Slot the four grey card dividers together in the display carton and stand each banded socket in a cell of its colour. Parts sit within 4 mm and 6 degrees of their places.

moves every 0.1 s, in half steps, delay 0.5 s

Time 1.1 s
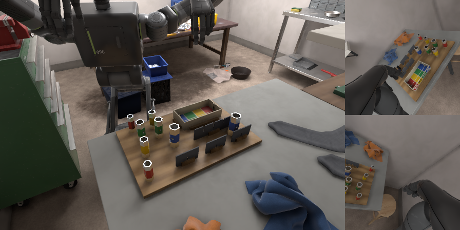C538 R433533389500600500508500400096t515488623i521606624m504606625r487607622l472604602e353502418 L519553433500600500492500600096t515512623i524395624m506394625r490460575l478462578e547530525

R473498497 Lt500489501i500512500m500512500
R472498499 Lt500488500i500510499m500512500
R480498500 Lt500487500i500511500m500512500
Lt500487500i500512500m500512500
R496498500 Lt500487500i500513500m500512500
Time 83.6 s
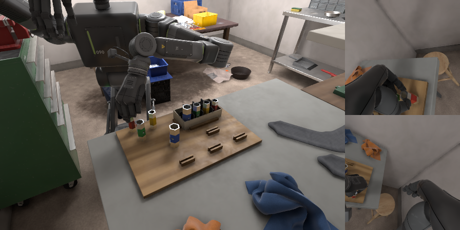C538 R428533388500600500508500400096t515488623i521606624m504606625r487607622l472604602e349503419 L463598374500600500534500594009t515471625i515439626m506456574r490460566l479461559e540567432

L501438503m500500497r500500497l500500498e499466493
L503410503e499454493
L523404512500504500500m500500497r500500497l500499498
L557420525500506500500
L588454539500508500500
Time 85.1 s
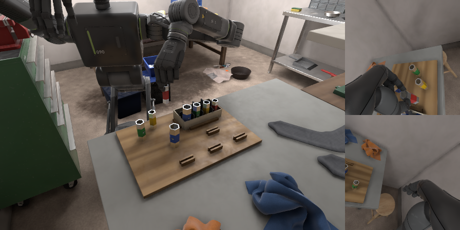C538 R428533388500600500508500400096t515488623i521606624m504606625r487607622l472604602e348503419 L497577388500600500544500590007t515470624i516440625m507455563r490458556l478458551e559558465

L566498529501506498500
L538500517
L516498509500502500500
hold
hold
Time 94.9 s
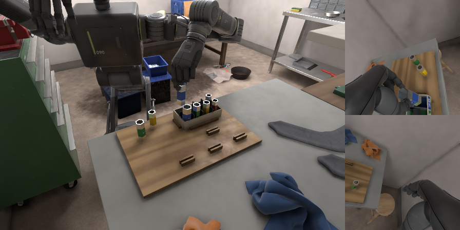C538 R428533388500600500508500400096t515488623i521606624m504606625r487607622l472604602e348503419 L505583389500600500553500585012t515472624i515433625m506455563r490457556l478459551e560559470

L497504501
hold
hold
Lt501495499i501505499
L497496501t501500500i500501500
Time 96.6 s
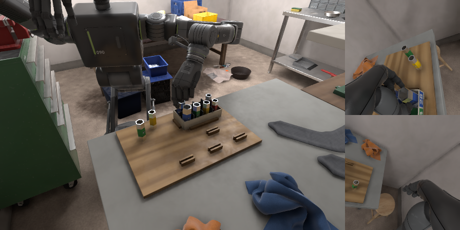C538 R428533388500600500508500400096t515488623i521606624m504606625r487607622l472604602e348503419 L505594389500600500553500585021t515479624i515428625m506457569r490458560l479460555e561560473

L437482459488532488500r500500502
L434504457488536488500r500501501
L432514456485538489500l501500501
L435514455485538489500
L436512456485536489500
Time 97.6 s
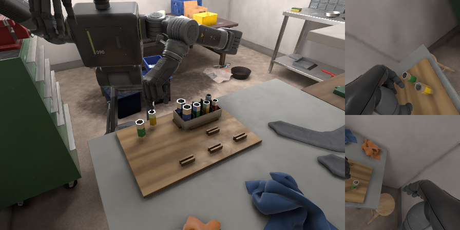C538 R428533388500600500508500400096t515488623i521606624m504606625r487607622l472604602e348503419 L484587373509598482584502555022t515479624i515427625m506457574r490460566l479460559e551563446

L489500495
hold
L499496502500500500500
hold
L499500502
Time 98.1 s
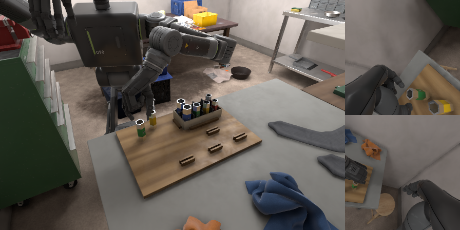C538 R428533388500600500508500400096t515488623i521606624m504606625r487607622l472604602e349503419 L472590365511595471594500535022t515479624i515427625m506457574r490460566l479461560e544565436

L499514502
L499526502
L497532503
L497528501
L497516503
L499504502
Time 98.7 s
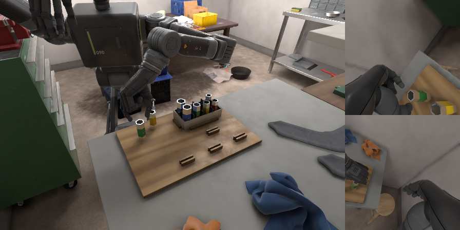C538 R428533388500600500508500400096t515488623i521606624m504606625r487607622l472604602e349503419 L472591365510595471594500535022t515479624i515427625m506457574r490460566l479461560e544565436

hold
hold
hold
Lt500495500i500505500
hold
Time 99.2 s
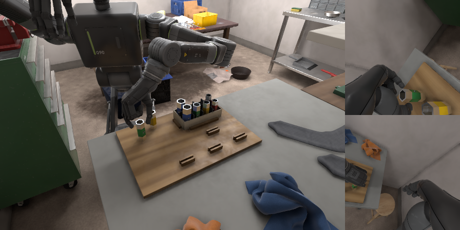C538 R428533388500600500508500400096t515488623i521606624m504606625r487607622l472604602e349503419 L472597365511595471594500535022t515479624i515427625m506457574r490460566l479461560e544568436

Li500505500
Lt500496500i500505500
Lt500496500i500505500
Lt500496500i500505500
Lt500496500i500505500
Lt500498499i500503499
Lt500494498i501507498m500500499r500499499l500499499
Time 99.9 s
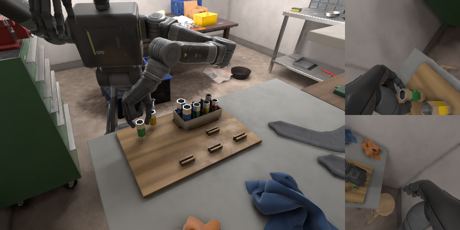C538 R428533388500600500508500400096t515488623i521606624m504606625r487607622l472604602e349503419 L472597365510595471594500535014t515474624i515432625m506457574r490460566l479461560e544568437

Lt501489497i502511497m500500497r500500497l501500497
L497486501i502511497
L497464503t501488497m500500497r500500497l501499497
L502432505m500500497r500500497l501499497
L510404511500504500500i501511497m500500497r500500497
L534406526500512500500m500500497r500500497l500500498
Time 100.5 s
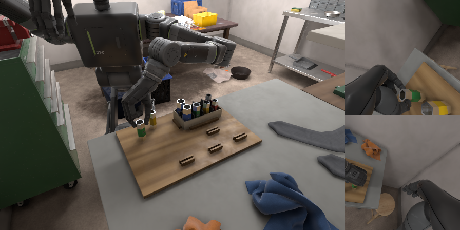C538 R428533388500600500508500400096t515488623i521606624m504606625r487607622l472604602e349503419 L472597365511595471594500535010t515472624i515436625m506457574r490460565l478461559e544568437

L563428546500520500500
L586452563500526500500m500500497r500499497l500500498e546482569
L594468568500528500500
L595476571500530500500
L595482571501530498500m500499497r499499499l500499499
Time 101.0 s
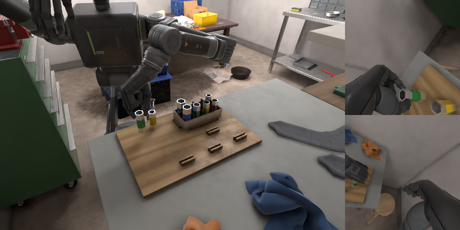C538 R428533388500600500508500400096t515488623i521606624m504606625r487607622l472604602e349503419 L474583366510595471594500533009t515471624i515437625m507457569r490460561l479460555e545562436

L596482569501530498500
L595486567503530499500
L576500556502524501500m500499499r500499499l500499499
L545518536502516501500
L520522518
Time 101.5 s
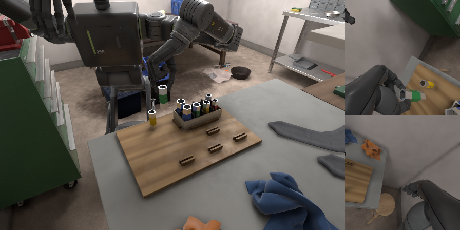C538 R428533388500600500508500400096t515488623i521606624m504606625r487607622l472604602e348503419 L495573381503595469599501511009t515471624i515437626m507456565r491459557l479460552e556560455

L506512507
L499502502
hold
hold
L499514502500502500500
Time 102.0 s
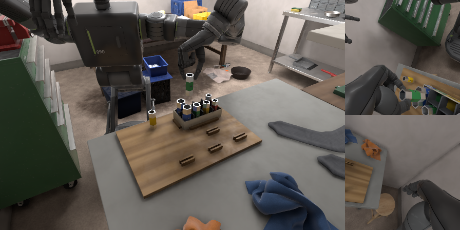C538 R428533388500600500508500400096t515488623i521606624m504606625r487607622l472604602e348503419 L513573394496595469600501491010t515471624i515437626m507455563r490458556l478458551e560559468

L499532502
L499552502499502502500
L499560502
L498564504
L497562503
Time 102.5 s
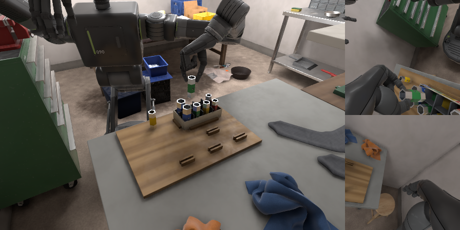C538 R428533388500600500508500400096t515488623i521606624m504606625r487607622l472604602e348503419 L513575394496595469600501491010t515471624i515437626m507455563r490458556l478458551e560560469

L497550501
L497534501
L499514502
hold
hold
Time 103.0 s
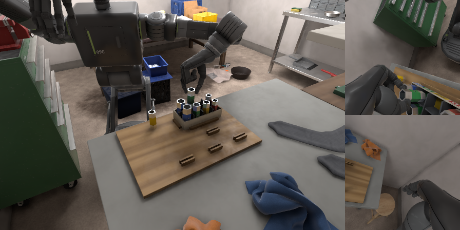C538 R428533388500600500508500400096t515488623i521606624m504606625r487607622l472604602e348503419 L514589394495595469599502489010t515471624i515437626m507455563r490458556l478458551e561562474

Lt500494499i501506499
L497496501t500499500i500501500
Lt500501500i500499500
Lt500502500i500499500
Lt500502500i500498500
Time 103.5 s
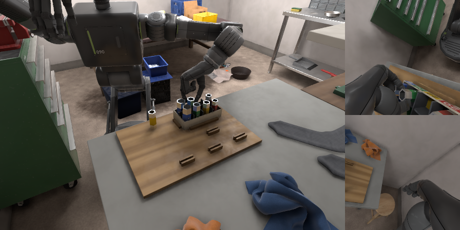C538 R428533388500600500508500400096t515488623i521606624m504606625r487607622l472604602e348503419 L514596394495595469599502489010t515471624i515437626m507455563r490458556l478458551e561562475

Lt500503500i500497500
Lt500504500i500496500
L499494502t500502500i500496500m500500502r500501502l500501501
L499480502m500501506r500502506l500501503
L497460501l500501503
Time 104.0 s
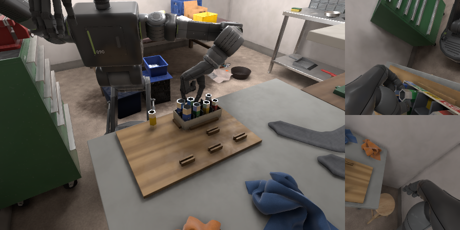C538 R428533388500600500508500400096t515488623i521606624m504606625r487607622l472604602e348503419 L514596394495595469599502489014t515473624i515435626m507455563r490458556l478458551e561562475

L496430500m500500506l501502506e498488484
L492410499503498499500i500500499m500500503r500500502
L472408490507492499500r500500502l500500503
L447424476515484500500m499500502r500500502l500500502
L422452463520476500500r500500502l500500502
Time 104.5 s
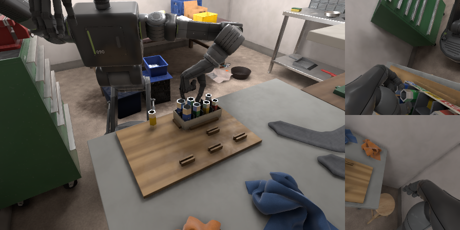C538 R428533388500600500508500400096t515488623i521606624m504606625r487607622l472604602e348503419 L514592394495595469599502489018t515476624i515430626m507456567r490460561l478459554e561562474

L412478456522472501500m500500502r500500502
L408494457523472502500m500500502r500500502e465494416
L410500457523472502500e463490422
L415514460522472501500m500500502
L426532465520476500500
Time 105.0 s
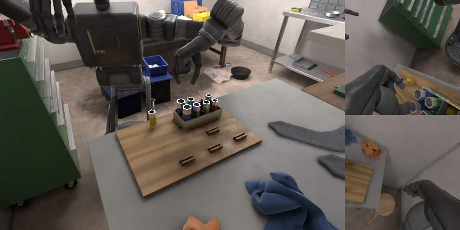C538 R428533388500600500508500400096t515488623i521606624m504606625r487607622l472604602e348503419 L505574390498597477600502499018t515476624i515430625m506456571r490460564l478461559e557560460

L449556477513484501500
L472572490506492501500m500500501
L490566498502496501500
L497548501
L499526502
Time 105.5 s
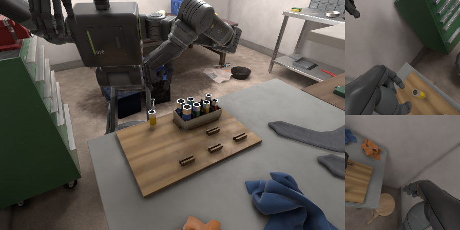C538 R428533388500600500508500400096t515488623i521606624m504606625r487607622l472604602e348503419 L484576380500600497597500523018t515476624i515429625m506456574r490460566l478461560e548559441

hold
L497498501
hold
hold
L497510501
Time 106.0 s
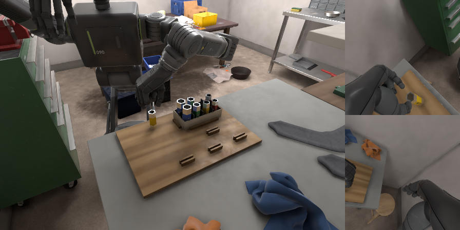C538 R428533388500600500508500400096t515488623i521606624m504606625r487607622l472604602e349503419 L480591378500600500596500527018t515476624i515429625m506456574r490460566l478461560e547565441

L497524501
L498534504
L498530504
L499520502
L497506501
hold
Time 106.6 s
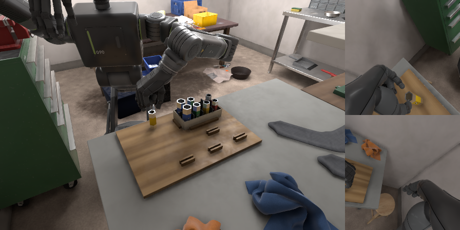C538 R428533388500600500508500400096t515488623i521606624m504606625r487607622l472604602e348503419 L480593378500600500596500527018t515476624i515429625m506456574r490460566l478461560e548566441

hold
Lt500495500i500504500
hold
Lt500495500
Lt500496500i500504500
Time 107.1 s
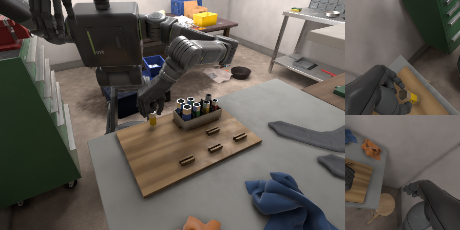C538 R428533388500600500508500400096t515488623i521606624m504606625r487607622l472604602e348503419 L480598378500600500596500527018t515476624i515429625m506456574r490460566l478461560e548568442

Lt500496500i500504500
Lt500496500
Lt500499500i499500500
Lt501495499i501504499m500500499r500500499l501500499
Lt501491497i501509497m500500497r500500497l501500497
Lt501489497i502511497
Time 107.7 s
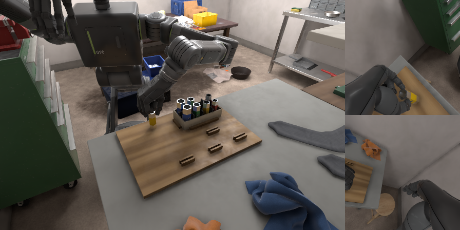C538 R428533388500600500508500400096t515488623i521606624m504606625r487607622l472604602e348503419 L480598378500600500596500527010t515470624i515434625m506456574r490460566l478461560e548568442

L499486502t501490497m500500497r500500497
L499466502t501489497i502511497m500500497r500500497l501500497e500482496
L499436502m500500497e498470490
L499410502m500500497r500500497e494462484
L513400510500504500500m500500497r500500497l500500498
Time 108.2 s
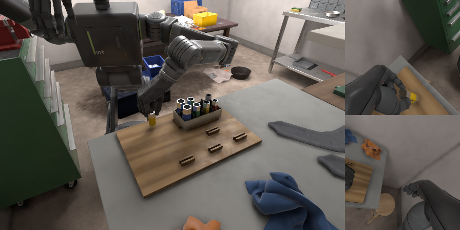C538 R428533388500600500508500400096t515488623i521606624m504606625r487607622l472604602e348503419 L480598378500600500596500527008t515468624i515436625m506456573r490460564l479461558e548568442

L540408522500512500500
L571434536500518500500i501510497m500500497r500499497l500500498
L591466545500522500500
L600490551500526500500m500500497l500499499
L602498552501526498500
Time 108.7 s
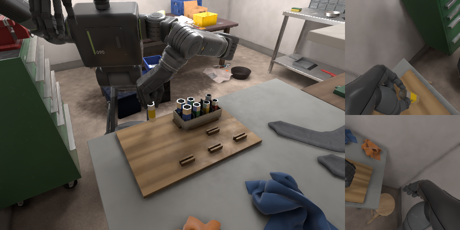C538 R428533388500600500508500400096t515488623i521606624m504606625r487607622l472604602e348503419 L481585378500600500596500527007t515468624i516436625m507456568r490460560l480461555e547561440

L601500549501526498500m500499498r499499499l500499499e525496553
L599502549501526498500e521494547
L582506541500522500500e516496538
L559514531503516499500r500498499l500499499
L531514518503508499500
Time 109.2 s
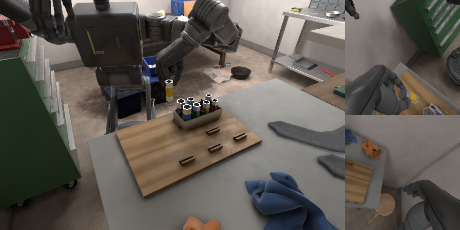C538 R428533388500600500508500400096t515488623i521606624m504606625r487607622l472604602e349503419 L501574388499600500600501509007t515468624i516436625m507456564r491460557l479460552e554560451

L511508509501504498500
hold
L497496501
hold
L497498501
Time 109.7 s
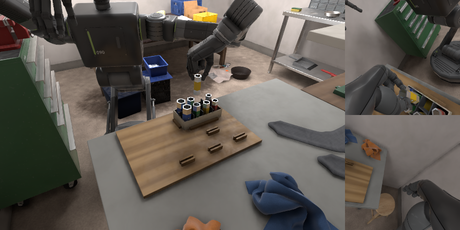C538 R428533388500600500508500400096t515488623i521606624m504606625r487607622l472604602e348504419 L521576398500600500600500491008t515468624i516436625m507455563r490458556l478459551e558559460

L499512502
L501528503
L501548503499500502500
L499558502
L498564504
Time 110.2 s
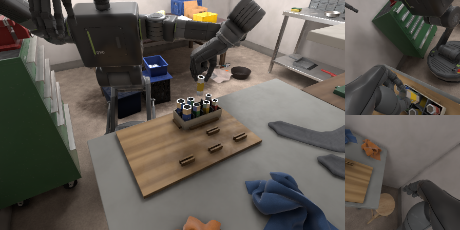C538 R428533388500600500508500400096t515488623i521606624m504606625r487607622l472604602e348503419 L522577398500600500600500490008t515468624i516436625m507455563r490457556l478459551e558559460

L497560501
L497546501
L499532502
L498514504
L498502504498500499500
